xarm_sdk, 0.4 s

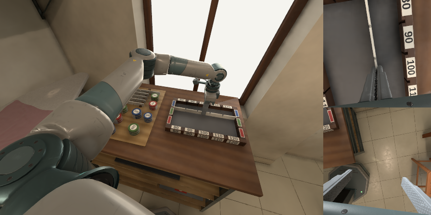R 473 -339 283, 0 0 -100, 0 -100 0, 128. L 701 141 37, 0 0 -100, 93 36 0, 3. Base. Head 35 43. Camera 123 46 580, 59 41 -69, 57 -82 0
right.set_servo_cartesian([473.4, -339.5, 283.0, -179.9, 0.1, 0.0])
right.set_gripper_position(850)
left.set_servo_cartesian([700.6, 140.9, 37.2, -180.0, 0.1, 111.2])
left.set_gripper_position(21)
base.move(0.0, 0.0, 0.0)
head.move(34.8, 43.5)

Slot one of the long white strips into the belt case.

right.set_servo_cartesian([473.3, -339.4, 283.0, -179.9, 0.0, 0.0])
left.set_servo_cartesian([701.0, 141.1, 30.7, -179.9, 0.1, 111.2])
left.set_gripper_position(0)
base.move(0.0, 0.3, 0.0)
